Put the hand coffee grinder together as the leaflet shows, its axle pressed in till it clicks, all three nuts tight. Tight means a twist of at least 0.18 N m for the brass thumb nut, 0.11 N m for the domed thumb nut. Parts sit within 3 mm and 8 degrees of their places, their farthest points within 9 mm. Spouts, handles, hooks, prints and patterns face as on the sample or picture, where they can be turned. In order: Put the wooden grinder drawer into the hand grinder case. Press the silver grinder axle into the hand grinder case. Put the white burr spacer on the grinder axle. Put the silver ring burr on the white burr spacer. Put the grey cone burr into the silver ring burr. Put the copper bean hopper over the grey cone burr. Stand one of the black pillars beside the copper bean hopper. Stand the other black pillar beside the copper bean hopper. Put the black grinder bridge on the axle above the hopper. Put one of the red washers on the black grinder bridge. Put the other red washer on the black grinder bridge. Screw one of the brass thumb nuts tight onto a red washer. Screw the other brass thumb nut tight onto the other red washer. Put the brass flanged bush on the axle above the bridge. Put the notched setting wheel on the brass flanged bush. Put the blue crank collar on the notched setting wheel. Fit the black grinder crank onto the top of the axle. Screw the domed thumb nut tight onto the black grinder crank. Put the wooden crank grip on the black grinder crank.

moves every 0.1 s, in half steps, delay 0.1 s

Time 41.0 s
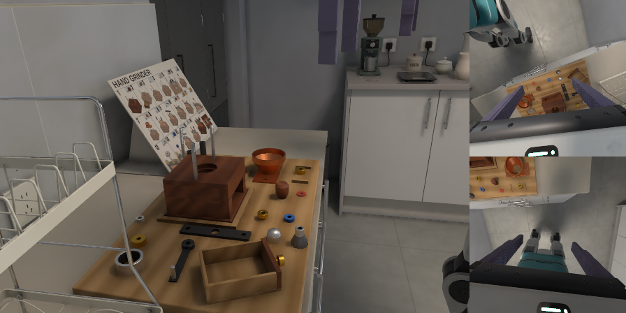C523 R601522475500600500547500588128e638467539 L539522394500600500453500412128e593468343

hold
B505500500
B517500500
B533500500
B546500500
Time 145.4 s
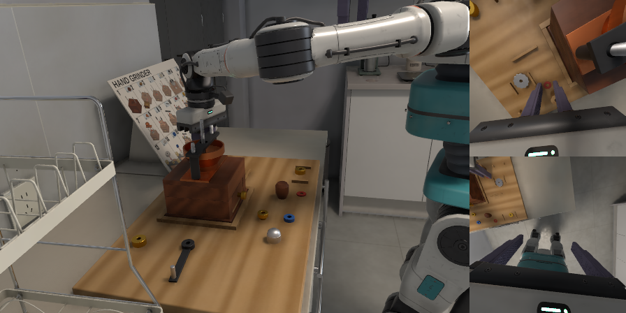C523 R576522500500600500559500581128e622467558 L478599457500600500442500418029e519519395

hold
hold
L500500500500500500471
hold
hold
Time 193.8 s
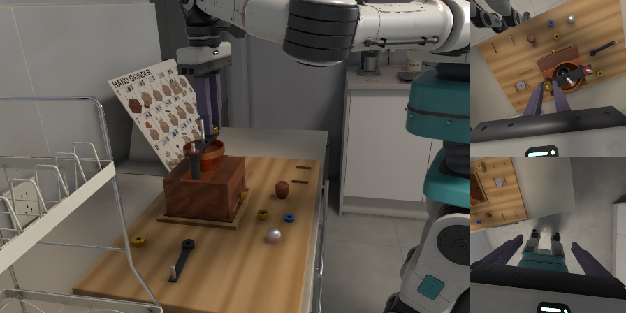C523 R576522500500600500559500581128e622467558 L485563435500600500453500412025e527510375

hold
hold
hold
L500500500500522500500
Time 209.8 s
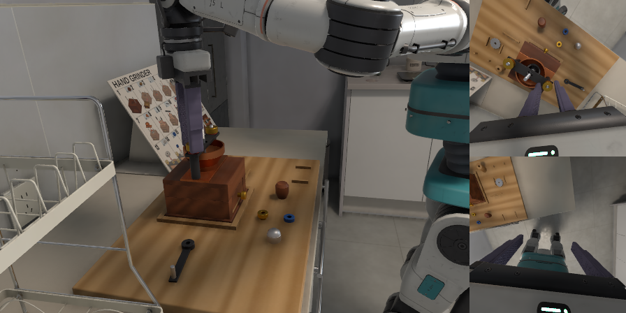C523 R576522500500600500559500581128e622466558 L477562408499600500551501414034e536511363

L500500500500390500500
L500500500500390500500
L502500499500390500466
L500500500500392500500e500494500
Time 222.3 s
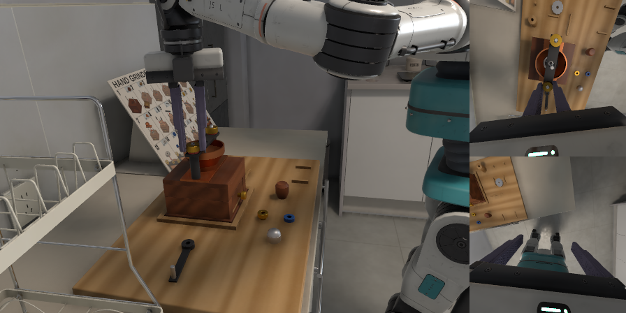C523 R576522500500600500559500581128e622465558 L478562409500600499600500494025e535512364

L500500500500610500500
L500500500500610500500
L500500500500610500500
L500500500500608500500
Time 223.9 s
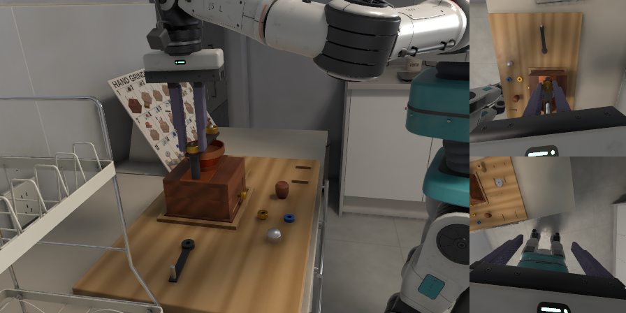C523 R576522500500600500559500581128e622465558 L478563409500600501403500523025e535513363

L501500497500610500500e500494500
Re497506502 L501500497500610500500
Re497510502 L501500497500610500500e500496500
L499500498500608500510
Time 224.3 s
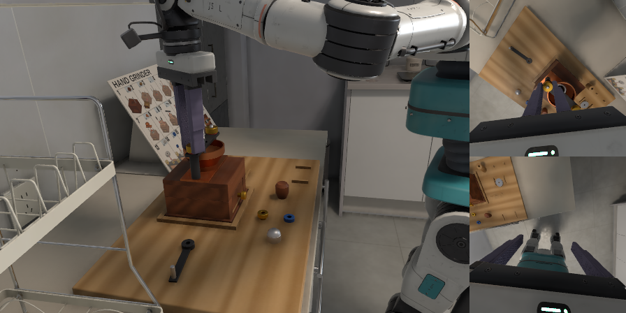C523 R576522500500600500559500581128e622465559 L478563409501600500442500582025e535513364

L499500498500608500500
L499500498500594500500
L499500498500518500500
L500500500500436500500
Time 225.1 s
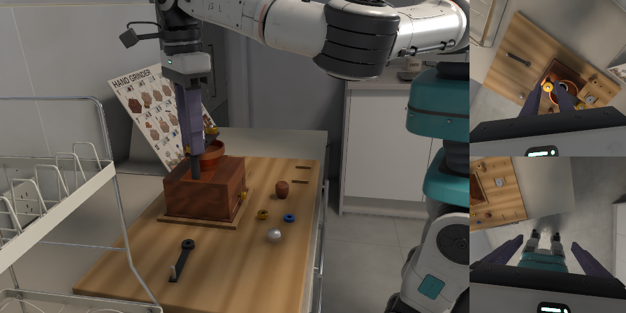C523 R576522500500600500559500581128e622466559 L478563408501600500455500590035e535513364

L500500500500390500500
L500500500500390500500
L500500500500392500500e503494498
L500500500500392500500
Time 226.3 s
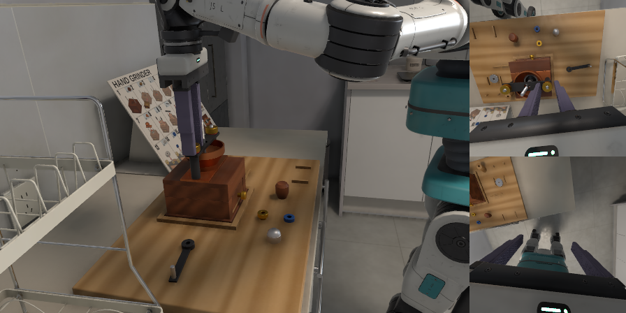C523 R576522500500600500559500581128e622465559 L478563408499600500491500400035e536513363

Re502500499 L500500500500390500500e500494500
L500500500500390500500
L500498500500392500500
L500500500500392500500
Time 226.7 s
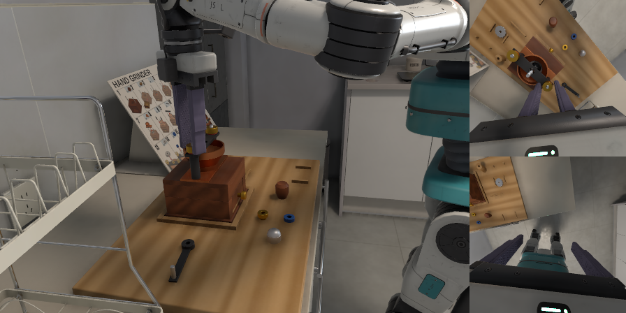C523 R576522500500600500559500581128e622466559 L478563408499600500567500426035e536512363

L500500500500390500500
L500500500500390500465
L500500500500392500500
L500500500500398500500
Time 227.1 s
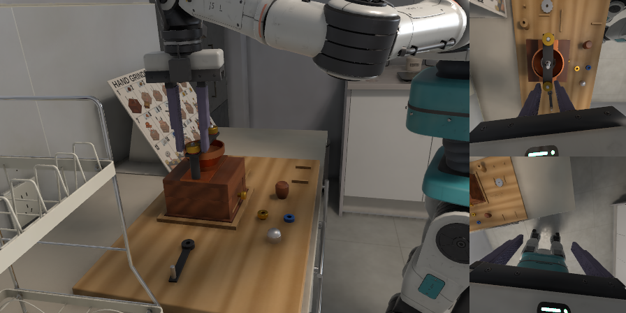C523 R576522500500600500559500581128e622465559 L478563408500600499600500500035e535513364

L500500500501436502500
L500500500501478502500
hold
hold
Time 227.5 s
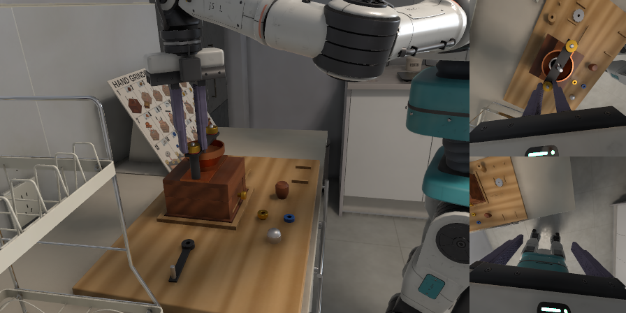C523 R576522500500600500559500581128e622465559 L478563408500600499593500537025e535513364

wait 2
L500500500500546500500
L500500500500592500500
L500500500500606500500
L500500500500602500500
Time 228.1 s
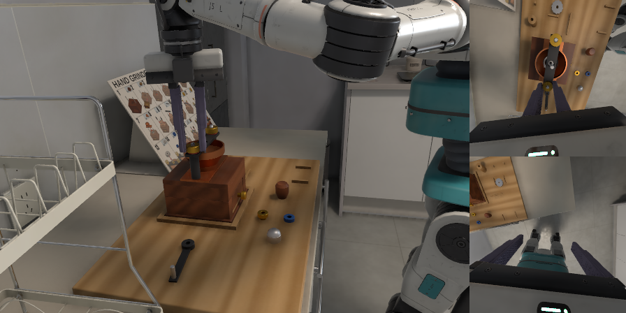C523 R576522500500600500559500581128e622465559 L478563408500600499600500494025e535513364

L500500500500578500500
L500500500500552500500
L500500500500538500500
L500500500500536500500
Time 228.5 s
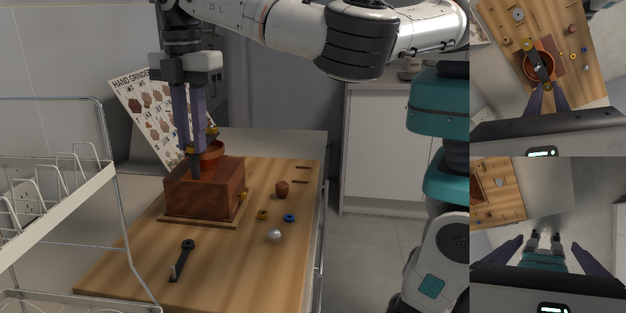C523 R576522500500600500559500581128e622465559 L478563408500600500583500445025e535513364

L500500500500536500500
L500500500500536500500
L502500499500536500500
L502500499500536500500
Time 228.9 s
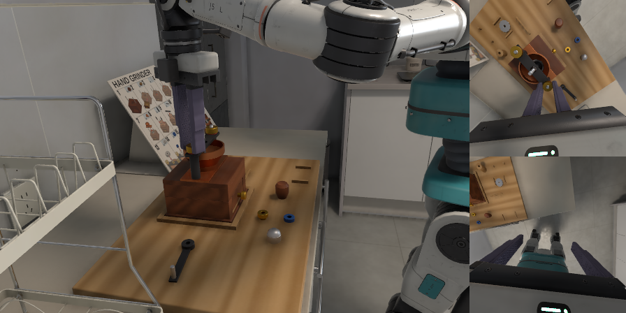C523 R576522500500600500559500581128e622465559 L477563408500600500565500424025e535513364

L500500500500490500500
hold
hold
hold
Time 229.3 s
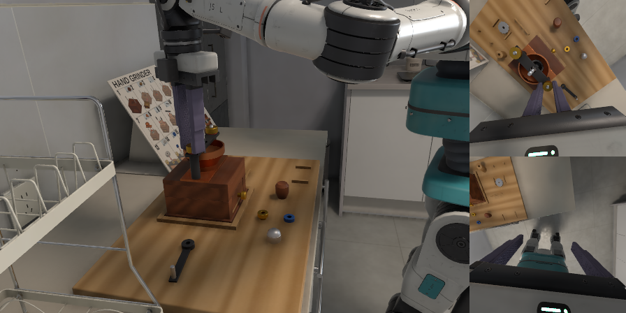C523 R576522500500600500559500581128e622465559 L477563408500600500566500425025e535513364

hold
L500500500500522500500
L500500500500548500500
L500500500500558500500
L500500500500556500500
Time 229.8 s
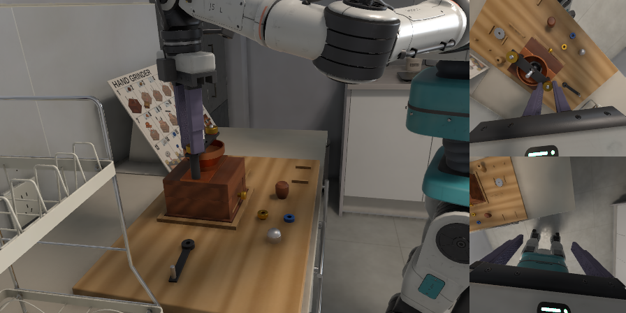C523 R576522500500600500559500581128e622465559 L477563409500600500552500415025e535513364

L500500500500536500500
hold
hold
L502500499500504500510
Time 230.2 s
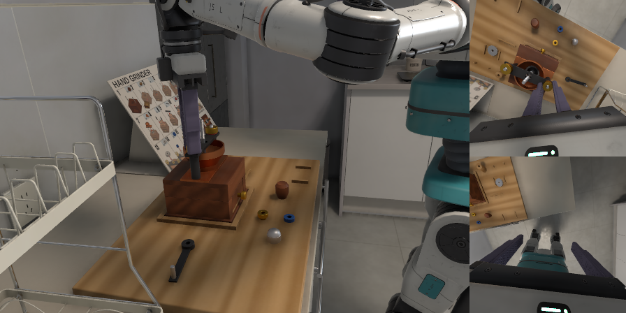C523 R576522500500600500559500581128e622465559 L477563409499600500530500405025e535514364

hold
hold
hold
L500498500
L498486501
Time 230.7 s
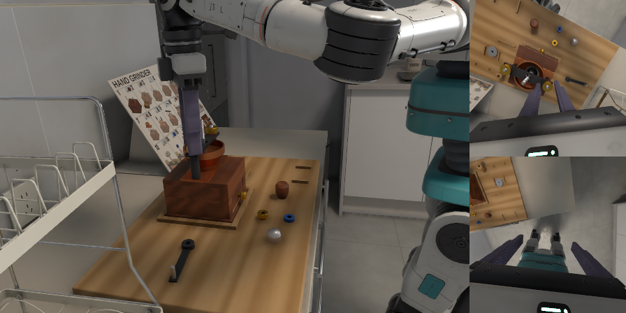C523 R576522500500600500559500581128e622465559 L478563408499600500529500404035e535513363

L501474502
L506470501500502500500
L509474499500508500503
L515484498499518498500
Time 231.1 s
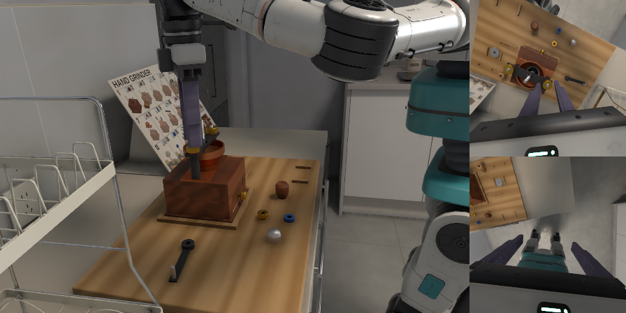C523 R576522500500600500559500581128e622465559 L478558409499600500528500404035e535513364

L520494497499526498500
L525500499500532500500
L529506498500536500500
L534512498500538500500
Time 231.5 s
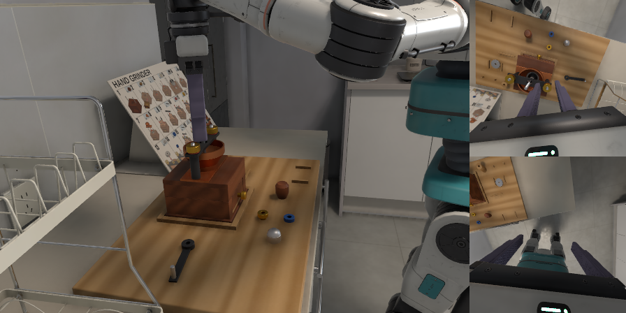C523 R576522500500600500559500581128e622465559 L482556408500600500509500400038e537512362

L534516498502538499500
L532518499501538497500
L531522497499536498500
L531524497500536500500
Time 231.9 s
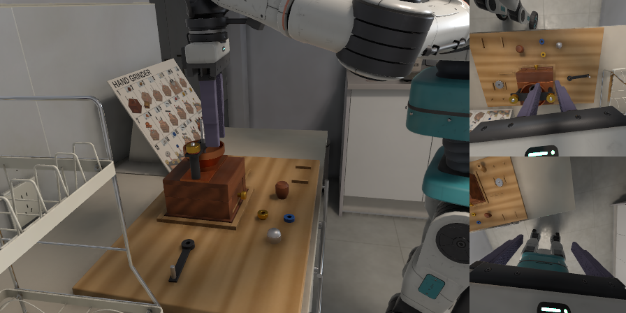C523 R576522500500600500559500581128e622466559 L489559408500600500480500402038e542512357

L532526499500538500500
L532530499500538500500
L531534497502536499500
L531536497502536499500
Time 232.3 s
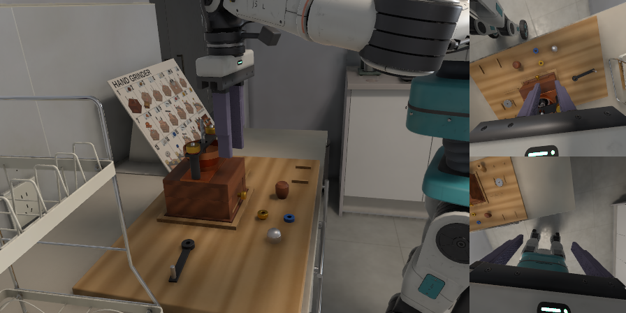C523 R576522500500600500559500581128e622466559 L496565407500600500453499412038e547510353

L529538498500538500500
L529544498500536500500
L529552498500534500500e519500486
L529564498500532500500
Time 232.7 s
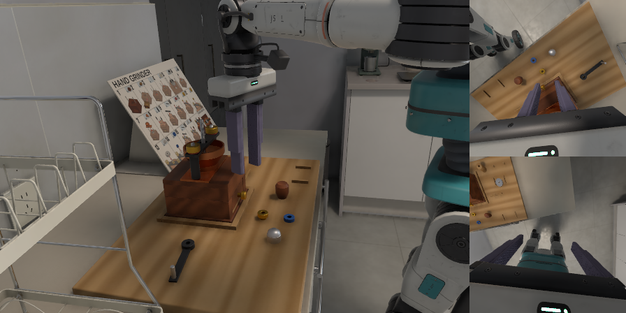C523 R576522500500600500559500581128e622466559 L503574407500600500431500428038e552508350

L525568499500528500500
L518556498500520500500
L512538500500512500500
L504522500
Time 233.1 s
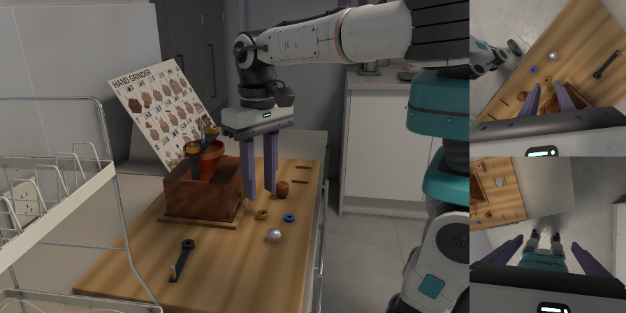C523 R576522500500600500559500581128e622465559 L508588406500600500417500444038e554508348

L502512499
hold
hold
hold
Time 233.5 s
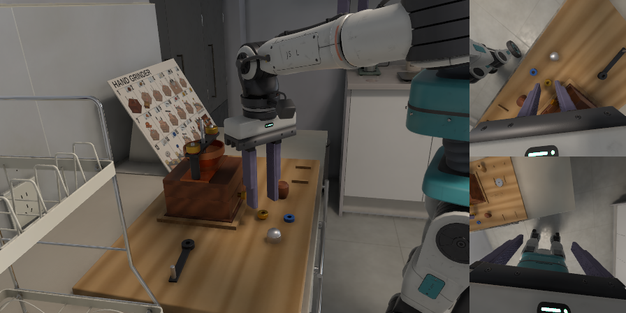C523 R576522500500600500559500581128e622465559 L509591406500600500416500446038e554508348

Re502510496 L500510500500502500500e502514499
L499520498
L499526498
L499526498
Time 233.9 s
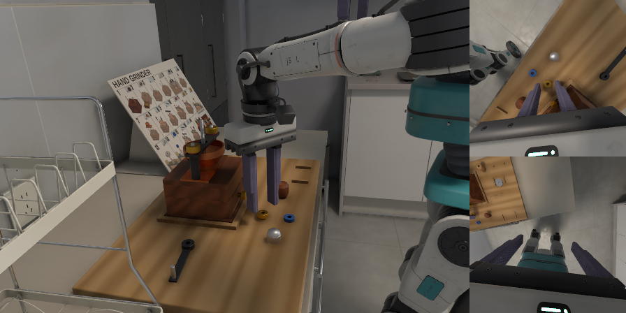C523 R576522500500600500559500581128e622467558 L509594406500600500416500446038e554510348

L500522500
L500514500
L501508502
hold
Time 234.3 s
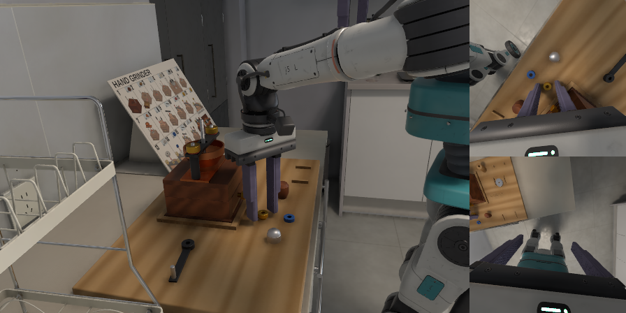C523 R576522500500600500559500581128e622467558 L509598406500600500416500446038e553510349

L500500500
L500500500500500500462
hold
hold
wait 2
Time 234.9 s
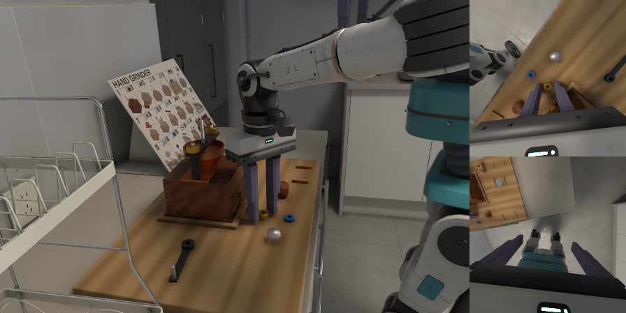C523 R576522500500600500559500581128e622467558 L509598406500600500416500446023e553510349

hold
L500498500
L500488500
L498472501500502500500
L493450504502506499500
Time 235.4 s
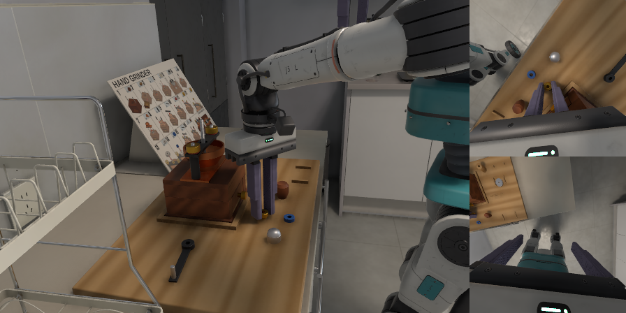C523 R576522500500600500559500581128e622467558 L509597406500600500416500446020e554510349

L486430508502510499500
L478416514500516500500
L469408519498524501500
L464408522499530498500
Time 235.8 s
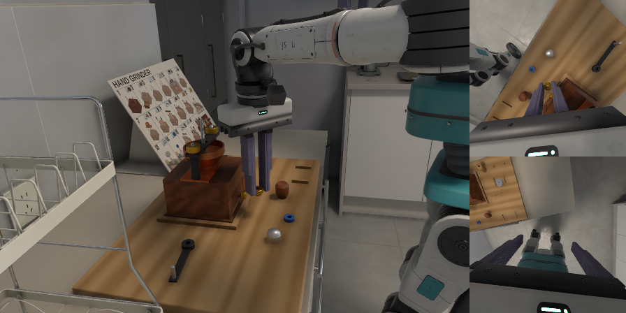C523 R576522500500600500559500581128e622467558 L506583408500600501412500453020e553510349

L459410525499534498500
L457410529500536500500
L457410529498536501500
L454420529498534501500e442502555
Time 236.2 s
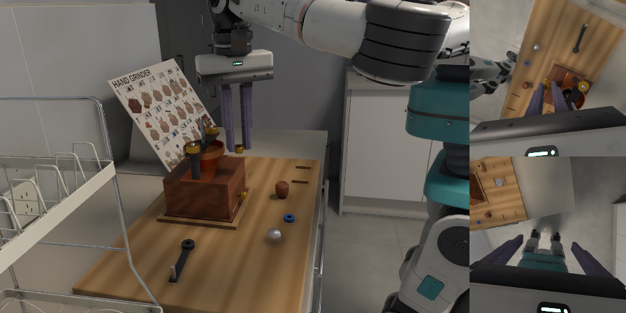C523 R576522500500600500559500581128e622467558 L498562413501600501403501477020e543513356

Re501496502 L454434529500534500500e450492555
Re502500499 L456450528500536500500e460482546
L459464525499534503500e472476539
L464474522499528503500e478476533
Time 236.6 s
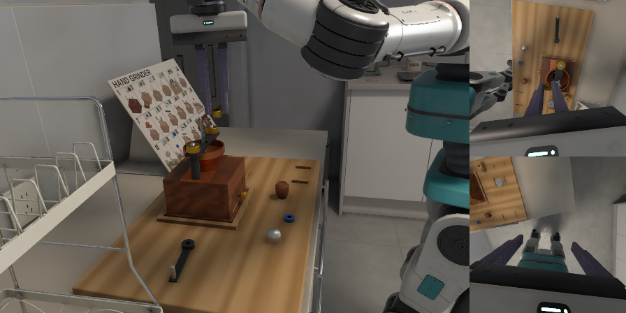C523 R576522500500600500559500581128e622466558 L488547420501600500400501504020e532512368

L473484517501522502500e484484524
L483496511501514502500e493490511
L492504505500508500500
L498508504
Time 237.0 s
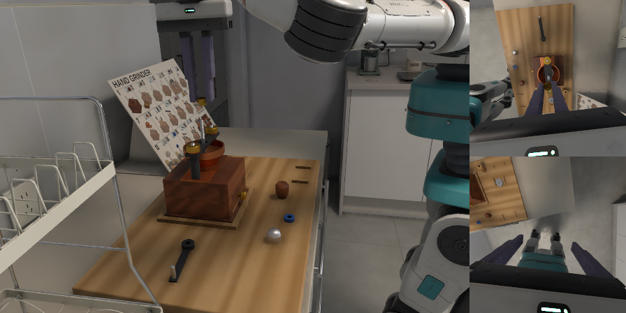C523 R576522500500600500559500581128e622466558 L482543423501600500402500520020e528508373

L499508503
L500504500
hold
hold
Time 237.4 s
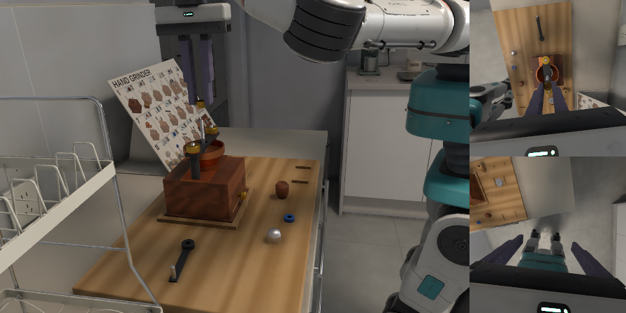C523 R576522500500600500559500581128e622466558 L482545424501600500403501522020e528508374

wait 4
L498506497
L497512492501500502500
L498514489
L499512491
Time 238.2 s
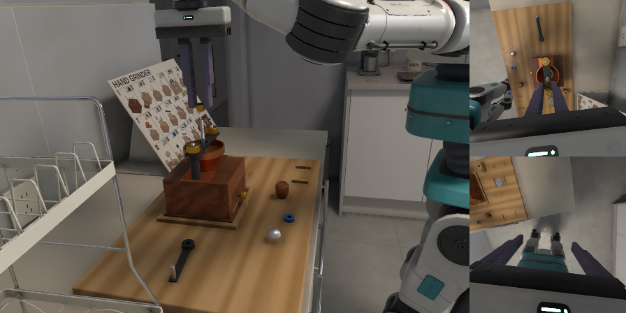C523 R576522500500600500559500581128e622466558 L481546423500600500402500522020e529509373

L500512496498500501500
L499512498
L498514501
L500516500
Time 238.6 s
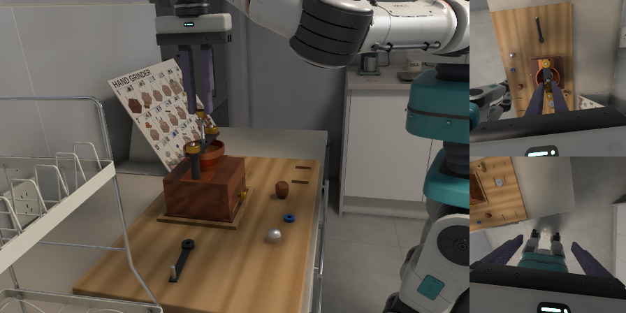C523 R576522500500600500559500581128e622466558 L481549422499600500402499522020e529509371

L500520500
L500526500
L500536500
L500540500
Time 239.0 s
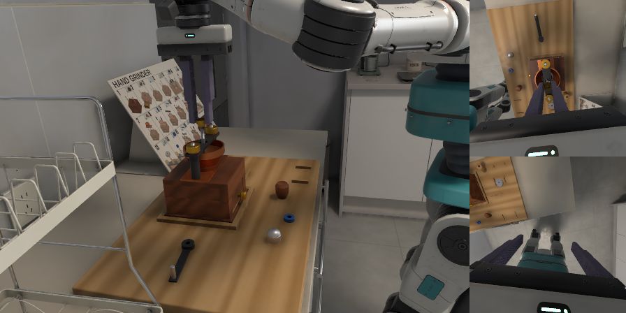C523 R576522500500600500559500581128e622466558 L481554422499600500403499522020e530511370

L500532500
L500522500
L500510500
hold
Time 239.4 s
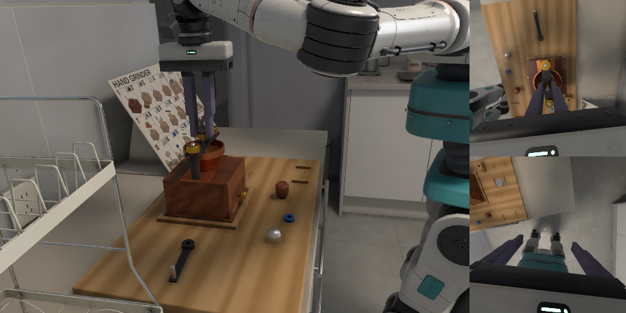C523 R576522500500600500559500581128e622466558 L481561422499600500403499522020e531512369

hold
L500506500
L500510500
L500514500
L500514500
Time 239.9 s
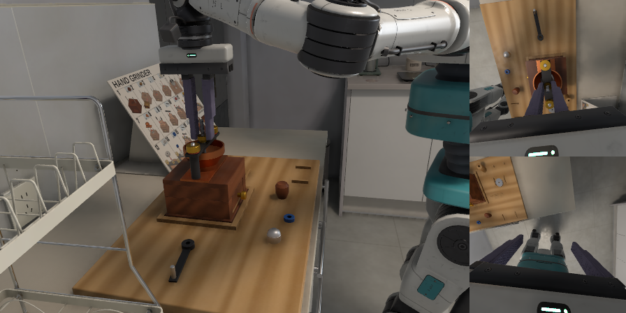C523 R576522500500600500559500581128e622466558 L481562422499600500403499522020e531512368

hold
hold
L500510496
L499506494
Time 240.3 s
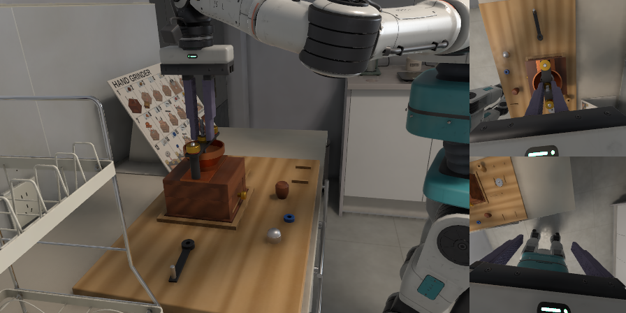C523 R576522500500600500559500581128e622466558 L481562422499600500403499522020e531513368

L501504497
L501504502
L503504501
L503504498
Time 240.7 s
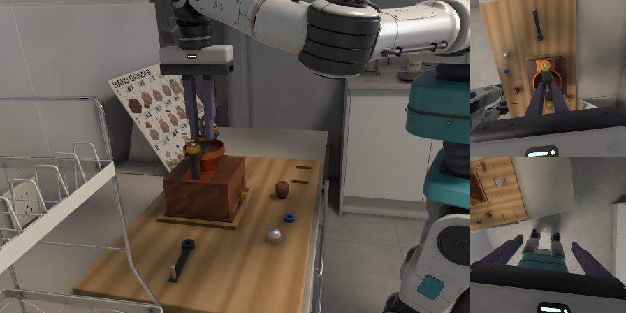C523 R576522500500600500559500581128e622466558 L481562422499600500402499522020e531513368

L501504497
L497504499
L497508499
L499512498
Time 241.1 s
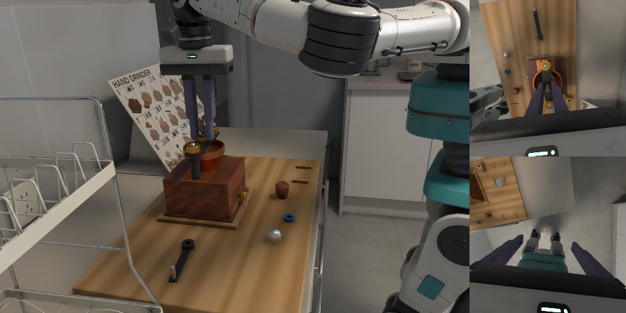C523 R576522500500600500559500581128e622466558 L481562422499600500403499522020e531513368

L501514497
hold
hold
L500508496
L499504494
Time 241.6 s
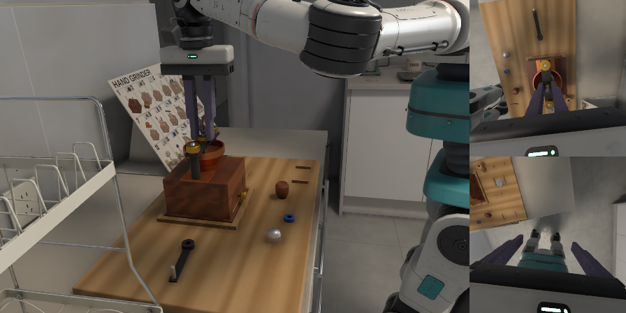C523 R576522500500600500559500581128e622466558 L481562422499600500403499522020e531513368

hold
hold
L499504498
L501504502
L502504503
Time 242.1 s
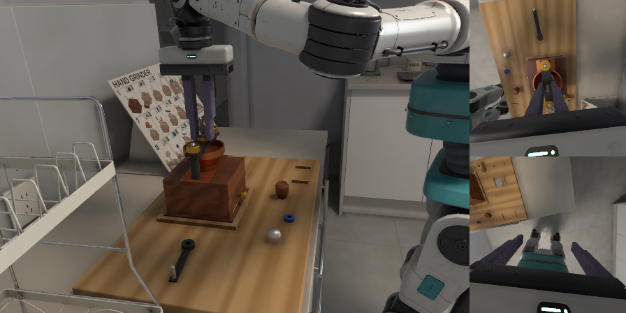C523 R576522500500600500559500581128e622466558 L481562422499600500403499522020e531513368

hold
L503504501
L505504497
hold
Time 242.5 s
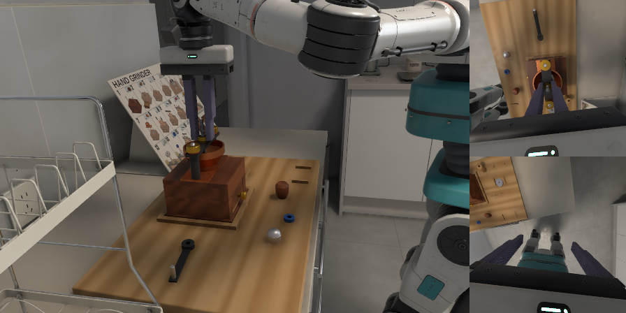C523 R576522500500600500559500581128e622466558 L481562422499600500402499522020e531513368

L502504496
L497504499
L494504499
L493504500
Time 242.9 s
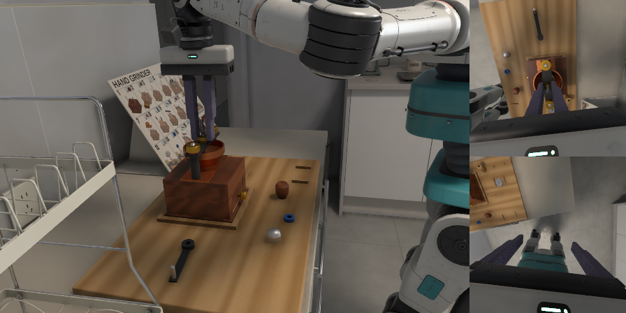C523 R576522500500600500559500581128e622466558 L481562422499600500403499522020e531513368

hold
L499508498
L501512497
L501514497
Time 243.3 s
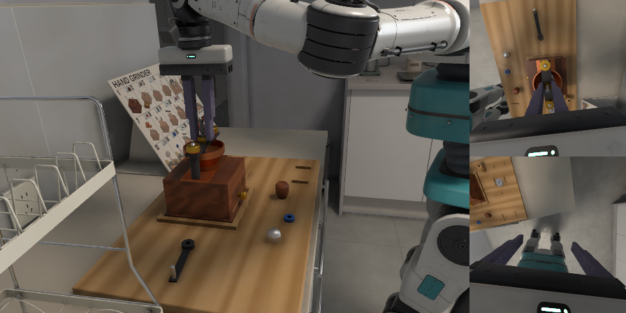C523 R576522500500600500559500581128e622466558 L481562422499600500403500522020e531513369

hold
hold
L500508496
L499506494
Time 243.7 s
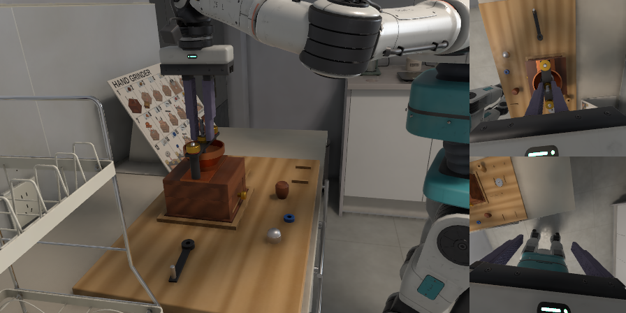C523 R576522500500600500559500581128e622466558 L481562422499600500403499522020e531513368

L499504494
hold
L499504498
L501504502
